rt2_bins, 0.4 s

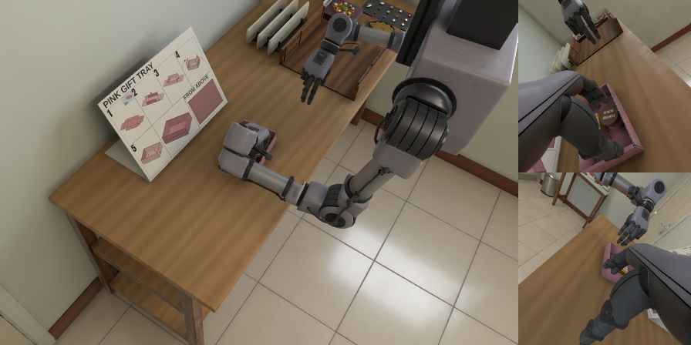R 330 -230 128, 3 14 -99, 17 98 14, 96, tips 15 -12 123, 26 106 124, 5 106 125, -11 40 66, -27 38 60. L 405 75 107, 1 -4 -100, 0 100 -4, 67, tips 15 -6 124, 24 -88 126, 5 -88 126, -11 -40 66, -27 -38 60. Base. Camera 131 916 1292, 17 -54 -82, -92 -40 7

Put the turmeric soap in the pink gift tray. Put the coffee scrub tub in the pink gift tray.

0 128 128 128 128 128 128 0 128 128 128 128 128 128 128 128 128 128 128 128 128 128 128 100 185 138 118 129 144 55 128 130 128 128 126 128 128 126 128 128 128 128 128 128 128 128 128 128
